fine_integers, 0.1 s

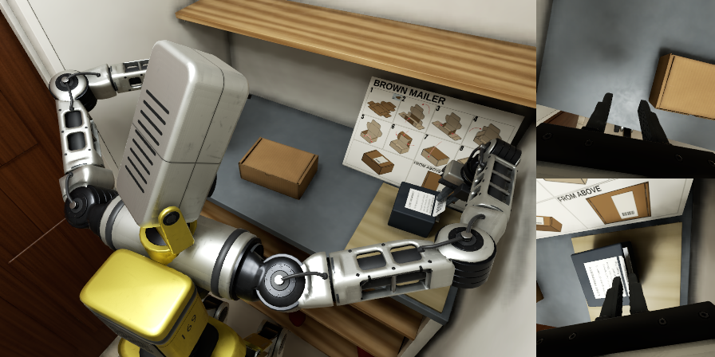R 506 -489 122, 16 23 -96, -4 -97 -24, 11. L 501 210 197, 21 -2 -98, -8 -100 0, 40. Base. Camera -193 -334 838, 60 32 -73, 42 -91 -5
50598,-48914,12239,-28912,843,-2244,1079,50121,21024,19719,31144,-1223,3263,4000,0,0,0

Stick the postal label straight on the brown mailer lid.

50598,-48563,11580,-28909,792,-2080,0,50230,21041,19609,31137,-1220,3232,4000,-1,22,7
